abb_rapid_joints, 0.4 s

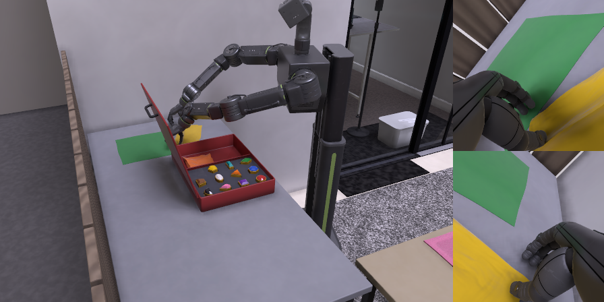R joints 84 43 -119 73 59 -28 56, 636 -291 20, 0 0 -100, 100 3 0, 31, tips 13 17 104, 17 61 106, 3 61 106, -10 61 102, -24 63 91. L joints 72 -5 -102 48 45 -56 76, 631 -69 21, 0 0 -100, -100 -2 0, 31, tips 13 -17 104, 18 -61 105, 3 -61 105, -10 -61 102, -24 -63 92. Torso joints 733. Base. Camera 457 1612 951, -4 -86 -51, -100 6 -2
T_ROB_R: MoveAbsJ [83.9,42.7,-119.4,72.6,59.1,-27.8,56.3], vmax, fine, tool0;
T_ROB_R: g_MoveTo 31.2;
T_ROB_R: Set_thumb [12.5,17.3,104.5];
T_ROB_R: Set_index [17.4,61.4,105.6];
T_ROB_R: Set_middle [3.1,60.8,105.5];
T_ROB_R: Set_ring [-10.1,60.9,102.2];
T_ROB_R: Set_little [-23.6,62.8,91.5];
T_ROB_L: MoveAbsJ [72.4,-5.2,-102.4,48.4,44.8,-55.6,76.1], vmax, fine, tool0;
T_ROB_L: g_MoveTo 31.5;
T_ROB_L: Set_thumb [12.7,-17.1,104.2];
T_ROB_L: Set_index [17.8,-61.4,104.8];
T_ROB_L: Set_middle [3.4,-61.0,105.0];
T_ROB_L: Set_ring [-10.4,-60.7,101.8];
T_ROB_L: Set_little [-23.6,-62.8,91.7];
Set_torso [733.0];
Set_base [0.0,0.0,0.0];

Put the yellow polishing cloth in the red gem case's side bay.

T_ROB_R: MoveAbsJ [84.4,39.5,-119.4,66.7,67.0,-27.2,49.2], vmax, fine, tool0;
T_ROB_R: g_MoveTo 38.4;
T_ROB_R: Set_thumb [12.6,13.4,104.4];
T_ROB_R: Set_index [17.4,65.4,105.6];
T_ROB_R: Set_middle [3.0,65.9,105.6];
T_ROB_R: Set_ring [-10.0,66.3,102.1];
T_ROB_R: Set_little [-23.5,67.3,91.4];
T_ROB_L: MoveAbsJ [71.5,-8.4,-98.1,39.5,45.5,-53.5,69.0], vmax, fine, tool0;
T_ROB_L: g_MoveTo 38.4;
T_ROB_L: Set_thumb [12.7,-13.4,104.1];
T_ROB_L: Set_index [17.9,-64.2,104.9];
T_ROB_L: Set_middle [3.4,-65.0,105.0];
T_ROB_L: Set_ring [-10.5,-65.6,101.9];
T_ROB_L: Set_little [-23.6,-68.1,91.7];
